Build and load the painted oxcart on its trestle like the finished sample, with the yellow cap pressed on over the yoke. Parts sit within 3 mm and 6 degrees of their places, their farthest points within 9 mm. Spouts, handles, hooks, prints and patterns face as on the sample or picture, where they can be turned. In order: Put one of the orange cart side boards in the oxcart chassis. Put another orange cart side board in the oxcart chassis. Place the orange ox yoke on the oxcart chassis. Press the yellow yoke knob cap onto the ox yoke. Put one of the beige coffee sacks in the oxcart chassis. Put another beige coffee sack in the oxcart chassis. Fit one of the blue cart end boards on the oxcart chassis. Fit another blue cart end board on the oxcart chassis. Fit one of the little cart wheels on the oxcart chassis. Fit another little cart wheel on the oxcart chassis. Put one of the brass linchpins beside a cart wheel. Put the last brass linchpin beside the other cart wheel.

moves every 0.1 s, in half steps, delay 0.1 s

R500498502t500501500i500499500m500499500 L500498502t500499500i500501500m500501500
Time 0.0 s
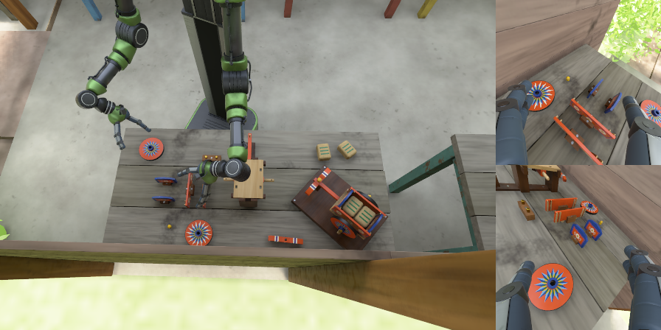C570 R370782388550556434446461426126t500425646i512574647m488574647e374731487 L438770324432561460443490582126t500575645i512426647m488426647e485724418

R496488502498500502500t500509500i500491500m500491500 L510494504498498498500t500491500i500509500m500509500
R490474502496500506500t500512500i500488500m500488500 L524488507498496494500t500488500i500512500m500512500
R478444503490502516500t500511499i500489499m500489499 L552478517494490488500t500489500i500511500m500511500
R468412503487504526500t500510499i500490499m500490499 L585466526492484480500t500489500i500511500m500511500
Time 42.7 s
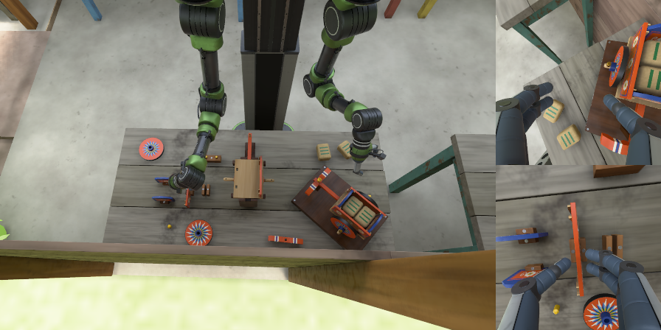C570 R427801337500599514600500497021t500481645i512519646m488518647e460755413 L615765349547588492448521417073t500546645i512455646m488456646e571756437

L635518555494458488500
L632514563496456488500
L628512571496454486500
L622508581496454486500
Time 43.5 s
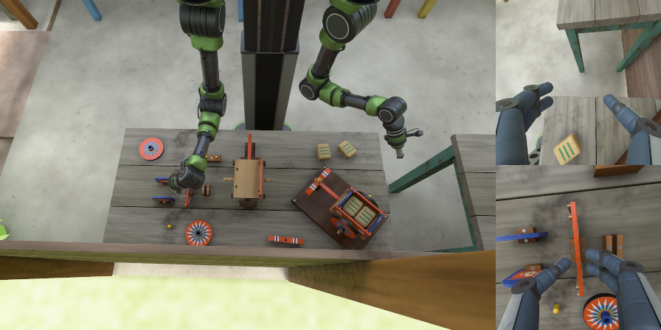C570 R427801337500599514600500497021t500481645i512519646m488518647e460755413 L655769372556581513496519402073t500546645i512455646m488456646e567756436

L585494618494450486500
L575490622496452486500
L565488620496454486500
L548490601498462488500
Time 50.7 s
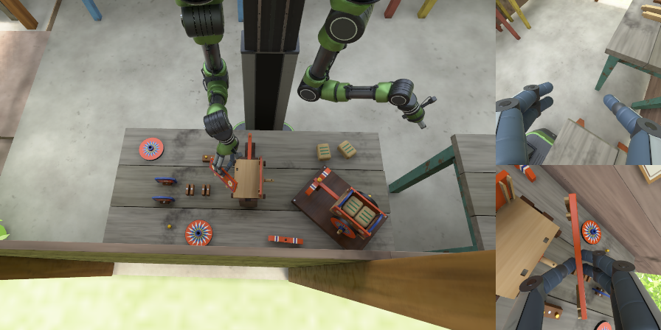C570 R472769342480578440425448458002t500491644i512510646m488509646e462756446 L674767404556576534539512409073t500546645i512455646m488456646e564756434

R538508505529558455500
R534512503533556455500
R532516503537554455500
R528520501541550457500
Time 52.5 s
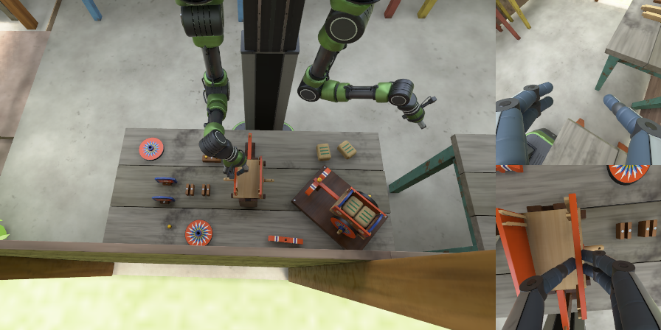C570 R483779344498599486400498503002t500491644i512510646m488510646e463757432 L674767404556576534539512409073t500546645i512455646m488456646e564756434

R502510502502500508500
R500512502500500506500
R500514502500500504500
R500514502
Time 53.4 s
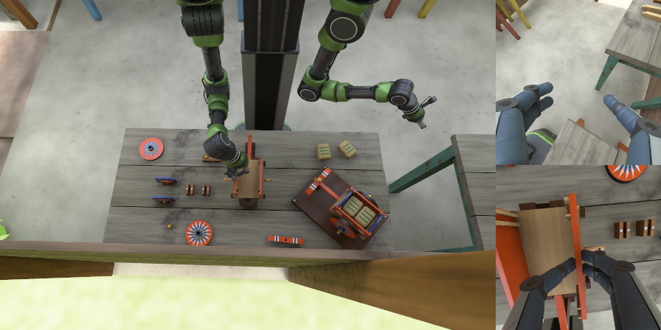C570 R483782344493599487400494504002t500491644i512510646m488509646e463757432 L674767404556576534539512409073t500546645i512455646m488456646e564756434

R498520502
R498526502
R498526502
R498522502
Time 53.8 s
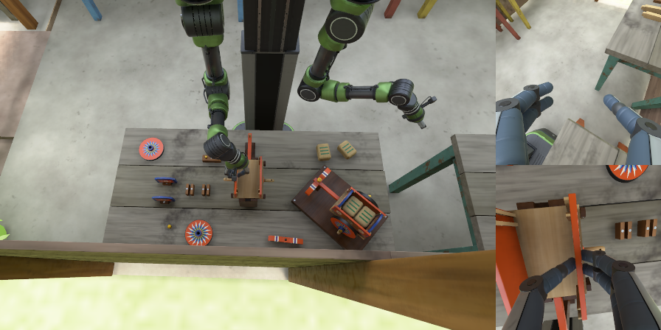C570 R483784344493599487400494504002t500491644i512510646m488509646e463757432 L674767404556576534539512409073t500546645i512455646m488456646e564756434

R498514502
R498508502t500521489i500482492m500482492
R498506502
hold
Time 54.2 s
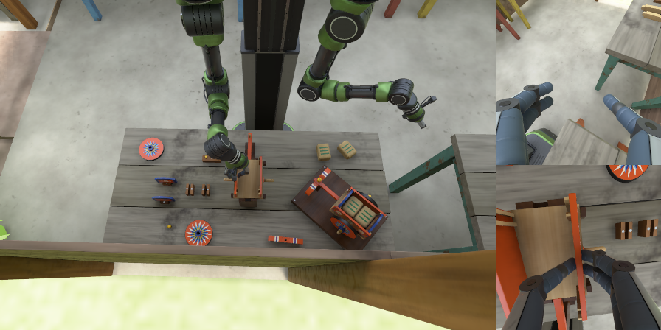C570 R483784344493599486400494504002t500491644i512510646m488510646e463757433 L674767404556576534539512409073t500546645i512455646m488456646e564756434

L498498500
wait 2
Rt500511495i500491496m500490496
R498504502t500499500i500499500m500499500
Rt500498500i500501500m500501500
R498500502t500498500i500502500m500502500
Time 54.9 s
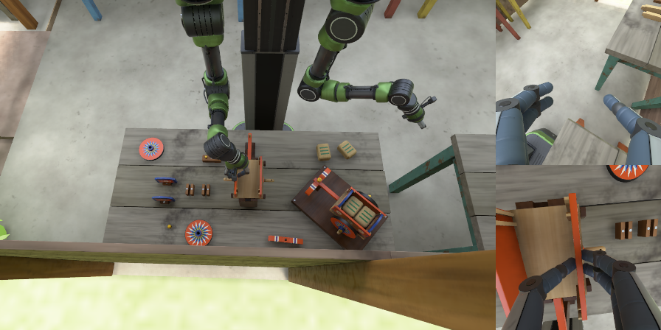C570 R483784344493599487400493504004t500489644i512511646m488511647e463757433 L674767404556576534539512409073t500546645i512455646m488456646e564756434

R500484502t500497500i500504500m500504500
R500464500t500492500i500508500m500509500
R504440494492492502500t500484501i500513500m500514500
R508422484482482506500t500488501i500511500
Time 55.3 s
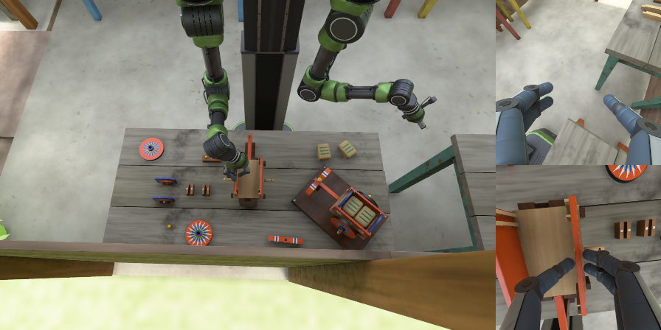C570 R483782344493599487400494504016t500483645i512516646m488517647e463757432 L674767403556576534539512409073t500546645i512455646m488456646e564756434

R515416470468468511500
R523420457456456513500
R529436451450448517500t500499500
R531450449446444519500i500501500
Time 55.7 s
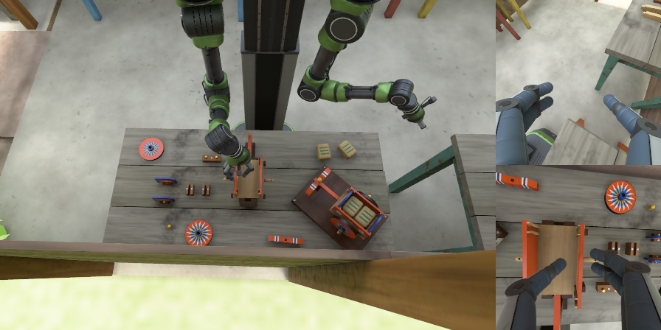C570 R486769338492594468402487487035t500474645i512525646m488526647e464757428 L674767403556576534539512409073t500546645i512455646m488456646e564756434

R535462449447444521500
R535470449447444523500
R535480451449442525500
R535486451449442525500
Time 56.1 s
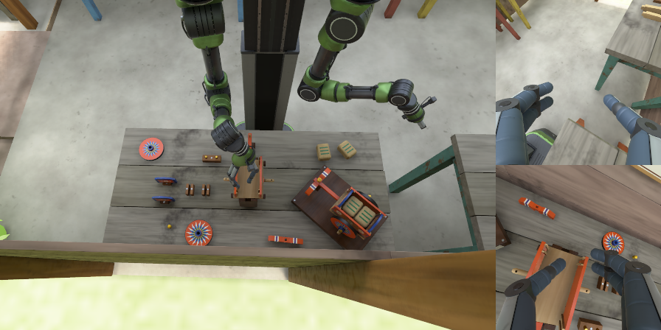C570 R491763328496580440412469465036t500473645i512526647m488526647e464757428 L674767403556576534539512409073t500546645i512455646m488456646e564756434

R533492455451442527500
R531496457451442529500
R531500457451442531500
R529502459453442531500
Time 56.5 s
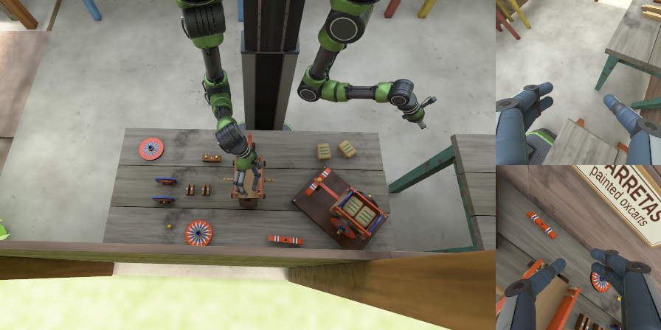C570 R497761320507561421432445451036t500473645i512526647m488526647e464757430 L674767403556576534539512409073t500546645i512455646m488456646e564756434

R529504459455442533500
R527508461455442533500
R525510461455440535500
R523512463457440537500
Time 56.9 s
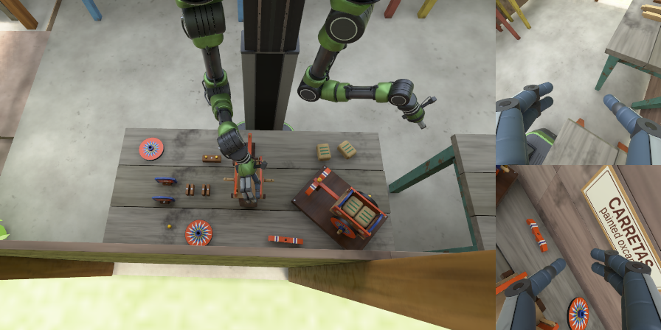C570 R502762313525542413461422451036t500473645i512526647m488526647e464757431 L674767404556576534539512409073t500546645i512455646m488456646e564756434

R523516463457442537500
R521516465461444537500
R515512478473460527500
R508506490484476516500
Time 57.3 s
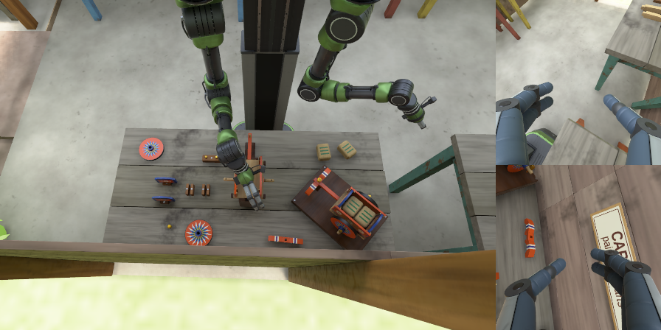C570 R506764307545530416492407463036t500473645i512526647m488526647e464757428 L674767403556576534539512409073t500546645i512455646m488456646e564756434

R502502498
hold
hold
hold
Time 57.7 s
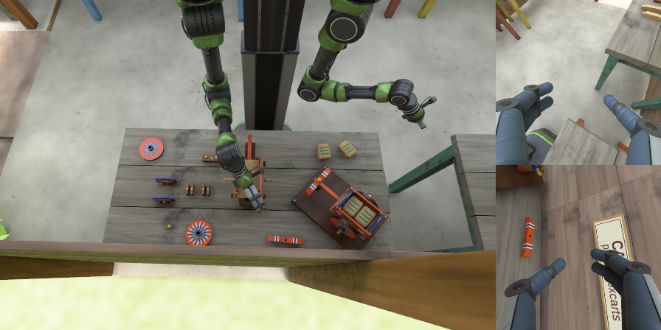C570 R507765306550528418499406467036t500473645i512526647m488526647e464757427 L674767404556576534539512409073t500546645i512455646m488456646e564756434

R506506490488484512500
R513514478477464525500
R517520470467450535500
R517526470465444541500
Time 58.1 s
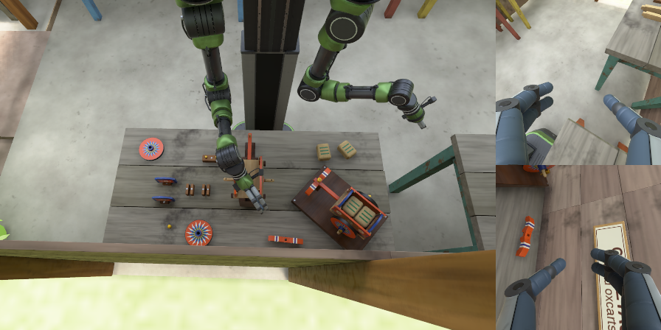C570 R509766304557526422509404474036t500473645i512526647m488526647e464757425 L674767404556576534539512409073t500546645i512455646m488456646e564756434

R515528470465444543500
R515530470465442545500
R515530472465442545500
R515534472467442545500
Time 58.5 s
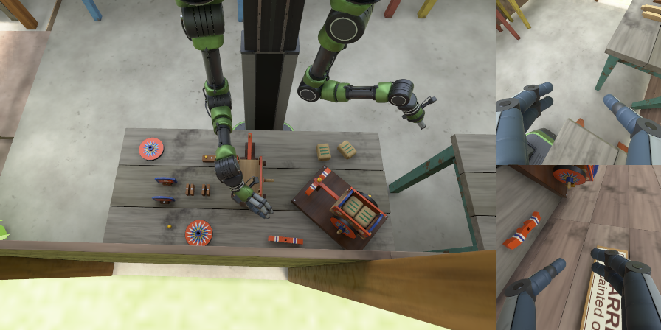C570 R512770299573528438536407501036t500473645i512526647m488526647e465756418 L674767403556576534539512409073t500546645i512455646m488456646e564756434

R515538472467442547500
R515538472467442547500
R515540472469442549500
R513542474469444549500
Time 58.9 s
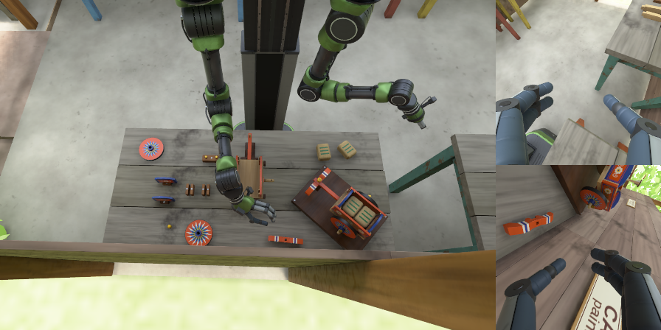C570 R515777294582538457553421532036t500473645i512526647m488526647e466754410 L674767403556576534539512409073t500546645i512455646m488456646e564756434

R513546474471444549500
R513550476471444551500
R513552476471444551500
R515554476471444551500
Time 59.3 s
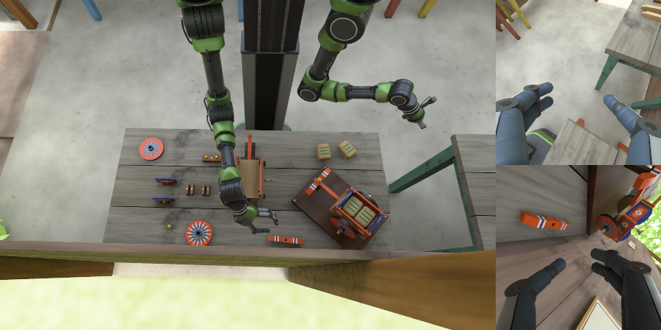C570 R517785290580554476557444560036t500473645i512526647m488526647e468751400 L674767403556576534539512409073t500546645i512455646m488456646e564756434

R513556476471444551500
R513558478473444553500
R514562480473444553500
R514564480473444553500
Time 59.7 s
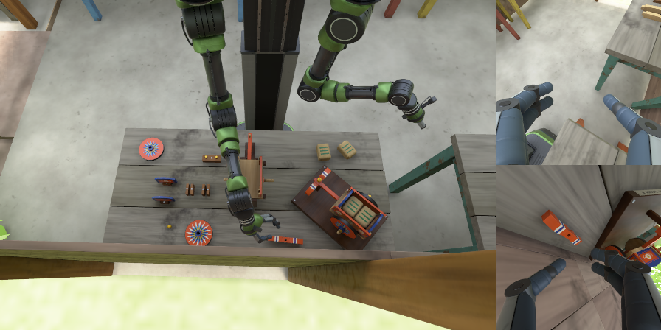C570 R520795286568573489546470584036t500473645i512526647m488526647e471748393 L674767403556576534539512409073t500546645i512455646m488456646e564756434

R514568480473446553500
R514566482475448551500
R510554486479458543500
R508538490485470530500
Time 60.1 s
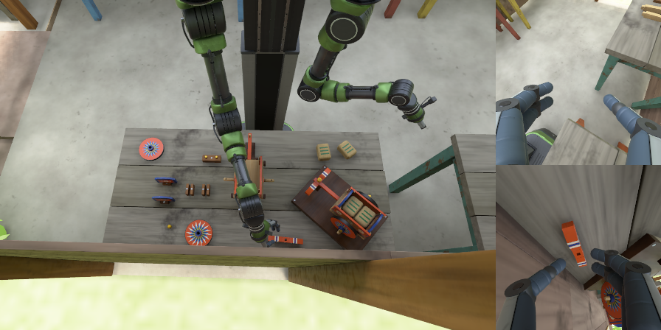C570 R521806283547588495523493597036t500473645i512526647m488526647e476744386 L674767403556576534539512409073t500546645i512455646m488456646e564756434

R504522496490482518500
hold
hold
hold
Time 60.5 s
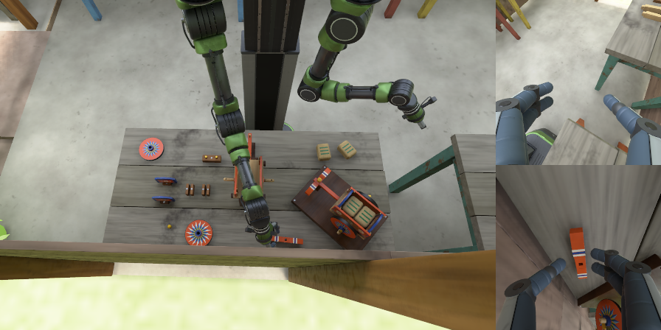C570 R522810282537593495513500599036t500473645i512526647m488526647e478742383 L674767403556576534539512409073t500546645i512455646m488456646e564756434

hold
R502508502500498500500
R506518502
R510530500500496500500
R514538500
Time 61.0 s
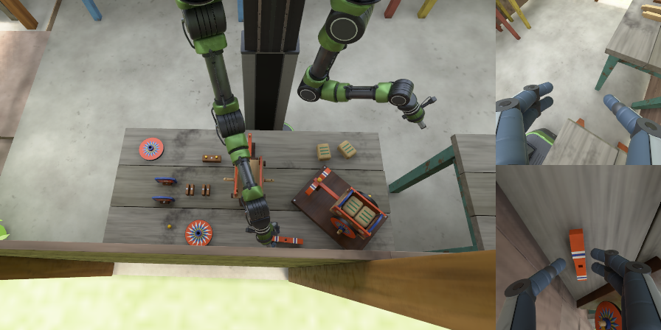C570 R523812282537593495512500599036t500473645i512526647m488526647e479741383 L674767404556576534539512409073t500546645i512455646m488456646e564756434

R514536500
R512532502
R508520502
hold
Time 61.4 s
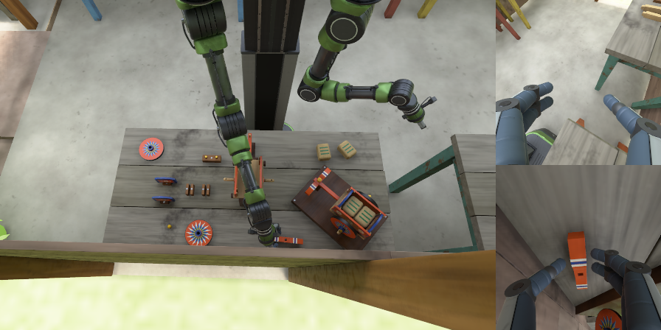C570 R525818281537593496511500599036t500473645i512526647m488526647e480739380 L674767403556576534539512409073t500546645i512455646m488456646e564756434

hold
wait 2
R500500502t500504500i500496500m500496500
R500502502t500512500i500488500m500488500
Rt500512500i500488500m500488500
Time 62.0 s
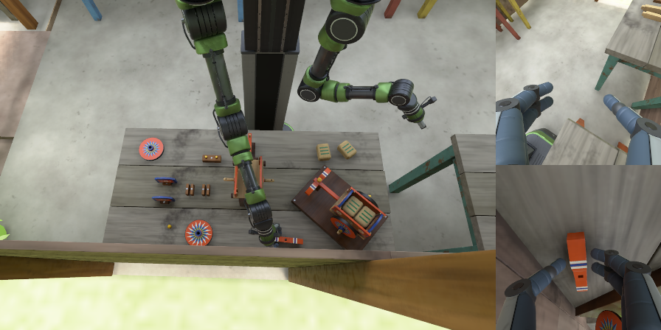C570 R525819281537593496511500599035t500474645i512525647m488526647e481738379 L674767404556576534539512409073t500546645i512455646m488456646e564756434

Rt500502500i500499500m500498500
Rt500506497i500496498m500495498
Rt500513494i500491496m500490496
Rt500516493i500487495m500487495
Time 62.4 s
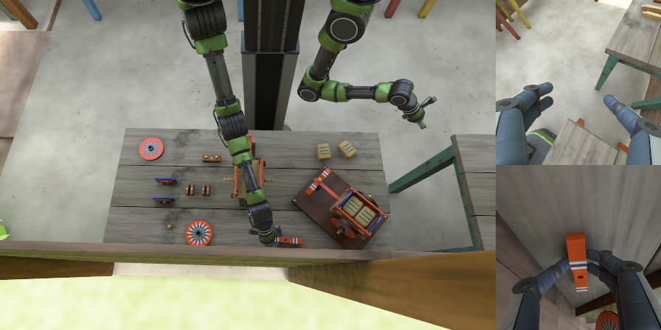C570 R526819281537593496511500599020t500481645i512518647m488518647e481738379 L674767404556576534539512409073t500546645i512455646m488456646e564756434

hold
Rm500487495
Ri500487496
hold
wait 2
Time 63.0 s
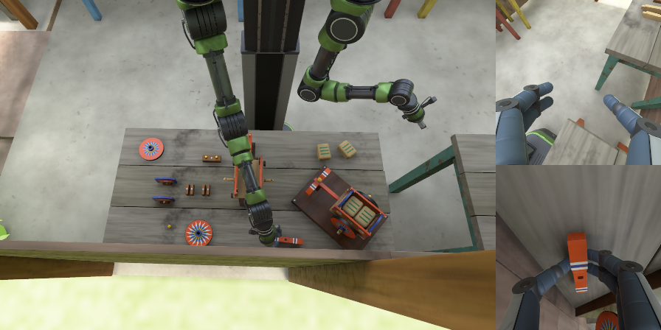C570 R526819281537593496511500599017t500484644i512517646m488517646e481738379 L674767403556576534539512409073t500546645i512455646m488456646e564756434

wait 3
R498480502
R496460504
R492428514504498502500
R489400528506498502500
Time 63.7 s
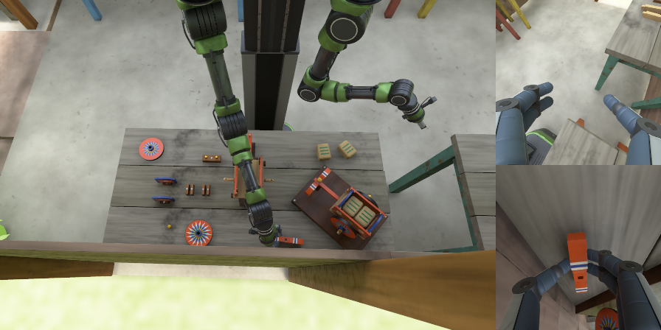C570 R525816282537593496511500599017t500484644i512517646m488517646e481739380 L674767403556576534539512409073t500546645i512455646m488456646e564756434

R485376538508500504500
R479364549510500504500
R475360553512500506500
R471358555514500506500
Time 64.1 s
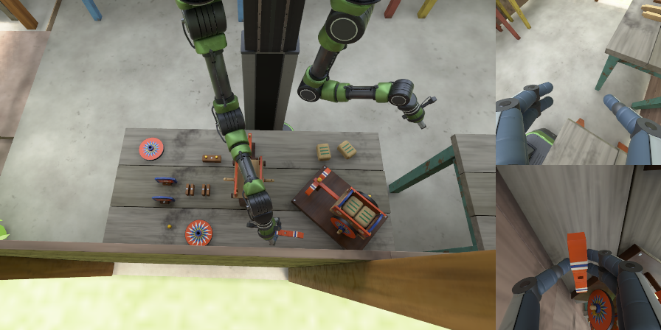C570 R523797287535594500511496599017t500484644i512517646m488517646e478744386 L674767404556576534539512409073t500546645i512455646m488456646e564756434

R469360555514500506500
R471360557516500506500
R473362559516498506500
R477368559514498506500
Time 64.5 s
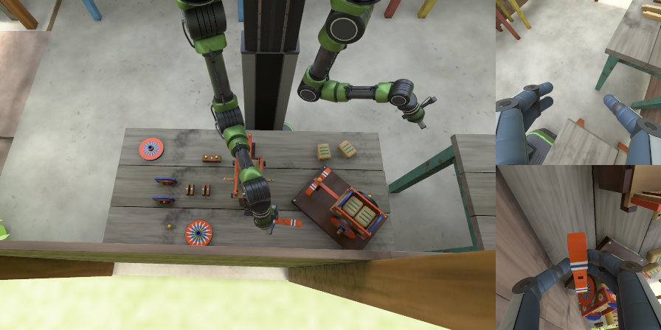C570 R519775296532594507512489599017t500484644i512517646m488517646e477745389 L674767403556576534539512409073t500546645i512455646m488456646e564756434

R483392550512498504500
R489420540510500504500
R493452524
hold
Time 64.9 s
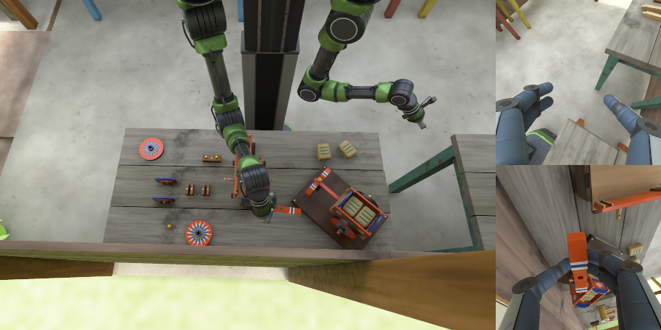C570 R516758303530595512512484598017t500484644i512517646m488517646e478744387 L674767404556576534539512409073t500546645i512455646m488456646e564756434

hold
hold
hold
Rt500513495i500487495m500487495
B500499500
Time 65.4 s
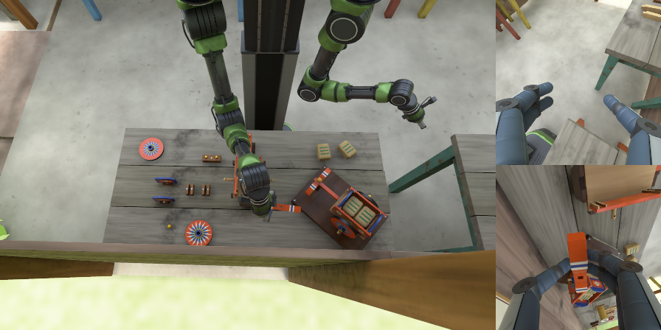C570 R516757304529595513512482598017t500484644i512517646m488517646e478743386 L674767403556576534539512409073t500546645i512455646m488456646e564756434

B497493500
R498498502 B491480499
B484466499
B480456499
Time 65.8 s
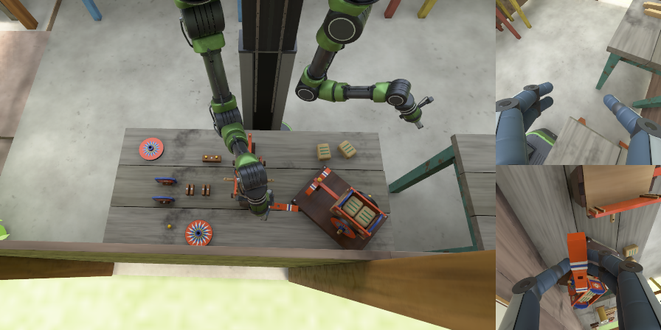C570 R512757306529595514512482598017t500484644i512517646m488517646e475743387 L670768405555576534539513409073t500546645i512455646m488456646e560756435

B477450498
B476448498
B477450498
B481458499
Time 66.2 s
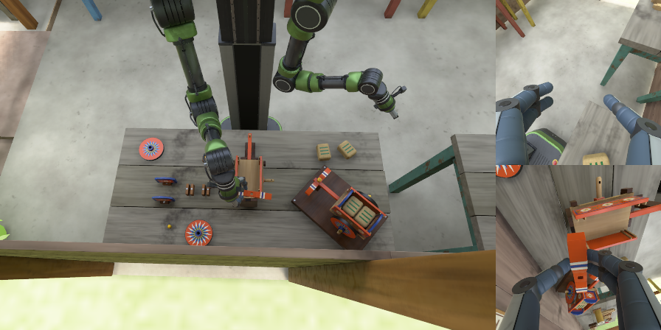C570 R486756318530594513512483598017t500484644i512517646m488517646e453743398 L645766417556576533539512409073t500546645i512455646m488456646e539756446

B486469499
B492482499
hold
hold
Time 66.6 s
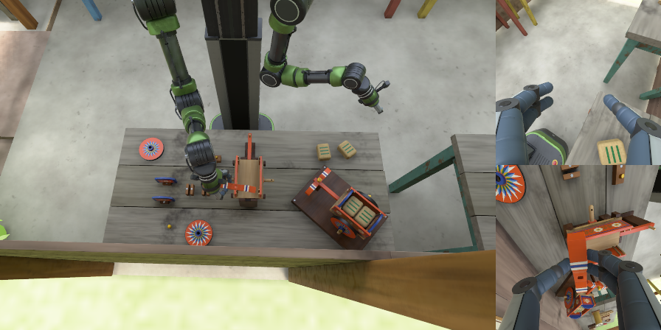C570 R474756324530594513513483598017t500484644i512517646m488517646e439743405 L633766422556576533538512408073t500546645i512455646m488456646e525756452

hold
hold
hold
hold
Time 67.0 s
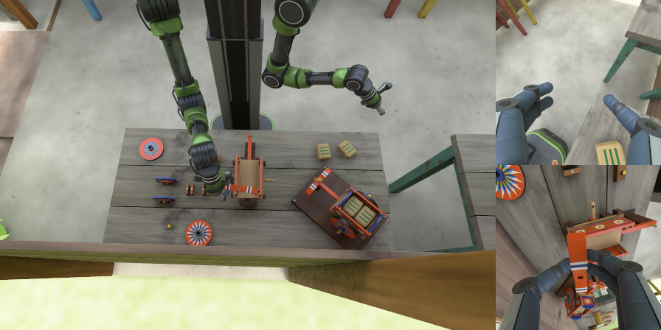C570 R477757323529595513513482598017t500484644i512517646m488517646e439743405 L636767420556576534538512408073t500546645i512455646m488456646e525756452

hold
hold
hold
R508500516498500500500
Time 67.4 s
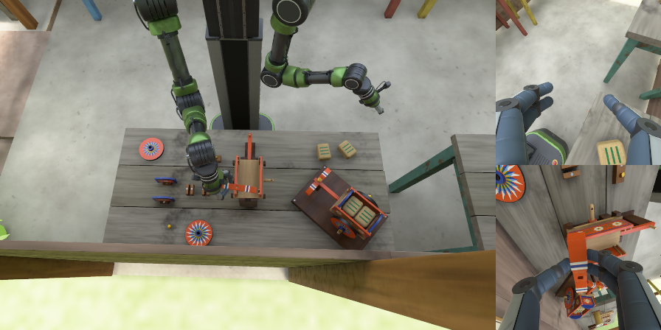C570 R476757323530595513513482598017t500484644i512517646m488517646e439743405 L635767421556576533538512408073t500546645i512455646m488456646e525756452

R513504538494498498500
R520510574490498494500
R527518603488496492500
R527526627486496492500
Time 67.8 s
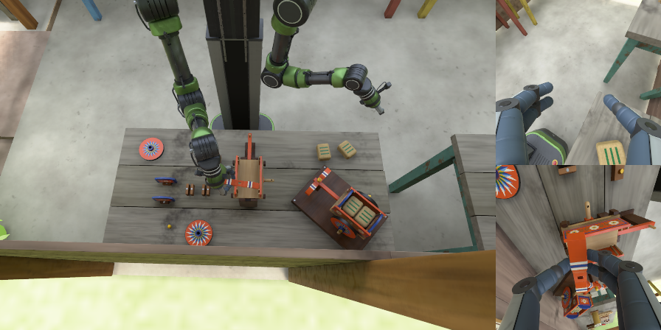C570 R478758330531595510512486598017t500484644i512517646m488517646e439746410 L635767421556576533538512408073t500546645i512455646m488456646e525756452

R523534637486494492500
R519538642488496492500
R515540644490496492500
R513540644490496494500
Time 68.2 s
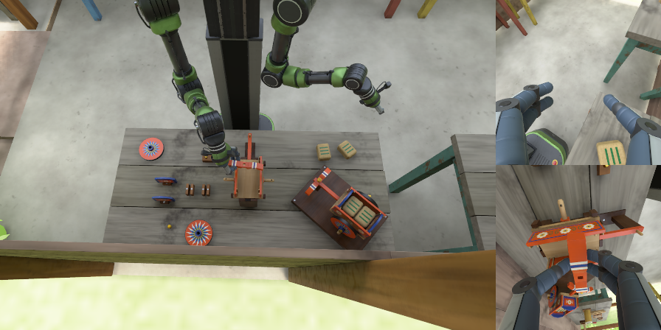C570 R483763351534594504509493599017t500484644i512517646m488517646e434754430 L635767421556576533538512408073t500546645i512455646m488456646e525756452

R513540644492494494500
R515540644494494496500t500512496m500486495
R517544642496494496500
R517552634496494498500
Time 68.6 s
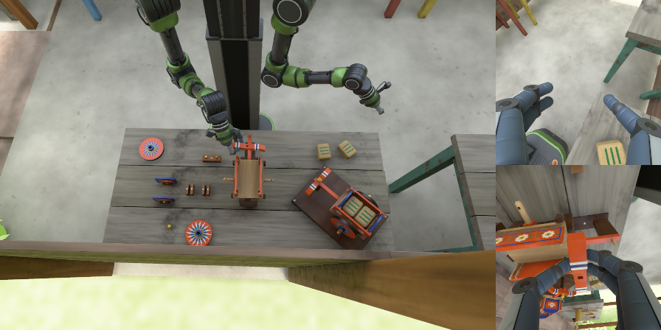C570 R485770374537593500506498600017t500483644i512517646m488517646e424757452 L635767421556576533538512408073t500546645i512455646m488456646e525756452

R515560622496494498500
R510560588
R505554554
R503538526
